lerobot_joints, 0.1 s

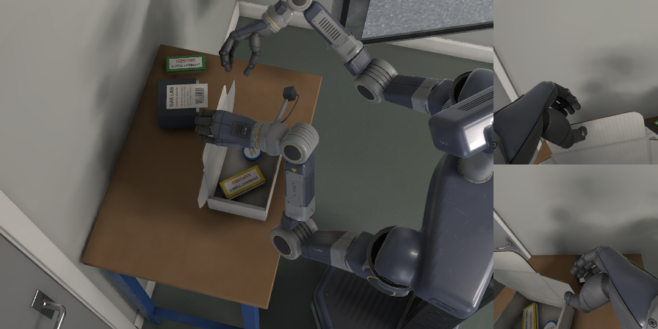R joints 15 62 -9 58 65 -86 11, 645 -102 1115, -20 79 -58, 96 26 2, 33, tips 15 23 124, 21 71 125, 4 71 125, -13 72 122, -27 74 109. L joints -5 55 -19 108 -17 -96 44, 585 100 1213, 62 -15 -77, -75 -42 -52, 32, tips 15 -24 124, 21 -70 125, 4 -70 125, -12 -71 122, -28 -73 110. Torso joints 599. Base. Camera 135 659 2525, 23 -35 -91, -87 -50 -3
{"right_j1.pos": 14.8, "right_j2.pos": 61.5, "right_j3.pos": -8.7, "right_j4.pos": 58.1, "right_j5.pos": 65.3, "right_j6.pos": -85.9, "right_j7.pos": 11.1, "right_grip.pos": 35, "right_thumb_x.pos": 14.9, "right_thumb_y.pos": 22.7, "right_thumb_z.pos": 124.2, "right_index_x.pos": 21.1, "right_index_y.pos": 70.8, "right_index_z.pos": 124.9, "right_middle_x.pos": 4.2, "right_middle_y.pos": 71.3, "right_middle_z.pos": 125.1, "right_ring_x.pos": -12.9, "right_ring_y.pos": 71.7, "right_ring_z.pos": 121.7, "right_little_x.pos": -27.3, "right_little_y.pos": 73.8, "right_little_z.pos": 109.0, "left_j1.pos": -5.3, "left_j2.pos": 54.5, "left_j3.pos": -19.0, "left_j4.pos": 108.3, "left_j5.pos": -17.5, "left_j6.pos": -95.5, "left_j7.pos": 44.3, "left_grip.pos": 33, "left_thumb_x.pos": 14.8, "left_thumb_y.pos": -23.7, "left_thumb_z.pos": 124.2, "left_index_x.pos": 21.1, "left_index_y.pos": -70.5, "left_index_z.pos": 125.0, "left_middle_x.pos": 4.3, "left_middle_y.pos": -70.1, "left_middle_z.pos": 125.3, "left_ring_x.pos": -12.3, "left_ring_y.pos": -71.0, "left_ring_z.pos": 121.6, "left_little_x.pos": -27.5, "left_little_y.pos": -72.7, "left_little_z.pos": 109.6, "t1.pos": 598.8, "forward.pos": 0.0, "left.pos": 0.0, "turn_left.pos": 0.0}

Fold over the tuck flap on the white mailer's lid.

{"right_j1.pos": 14.8, "right_j2.pos": 61.5, "right_j3.pos": -8.7, "right_j4.pos": 58.0, "right_j5.pos": 65.3, "right_j6.pos": -85.9, "right_j7.pos": 11.1, "right_grip.pos": 35, "right_thumb_x.pos": 15.4, "right_thumb_y.pos": 22.4, "right_thumb_z.pos": 123.8, "right_index_x.pos": 21.1, "right_index_y.pos": 70.9, "right_index_z.pos": 124.9, "right_middle_x.pos": 4.2, "right_middle_y.pos": 70.7, "right_middle_z.pos": 124.3, "right_ring_x.pos": -12.8, "right_ring_y.pos": 72.1, "right_ring_z.pos": 121.8, "right_little_x.pos": -27.3, "right_little_y.pos": 74.1, "right_little_z.pos": 109.0, "left_j1.pos": -5.0, "left_j2.pos": 51.5, "left_j3.pos": -19.5, "left_j4.pos": 109.2, "left_j5.pos": -18.2, "left_j6.pos": -93.5, "left_j7.pos": 45.0, "left_grip.pos": 26, "left_thumb_x.pos": 14.8, "left_thumb_y.pos": -26.7, "left_thumb_z.pos": 124.2, "left_index_x.pos": 21.1, "left_index_y.pos": -66.5, "left_index_z.pos": 125.0, "left_middle_x.pos": 4.3, "left_middle_y.pos": -67.1, "left_middle_z.pos": 125.2, "left_ring_x.pos": -13.0, "left_ring_y.pos": -67.5, "left_ring_z.pos": 121.6, "left_little_x.pos": -27.5, "left_little_y.pos": -69.2, "left_little_z.pos": 109.6, "t1.pos": 598.7, "forward.pos": -0.2, "left.pos": 0.1, "turn_left.pos": 0.0}
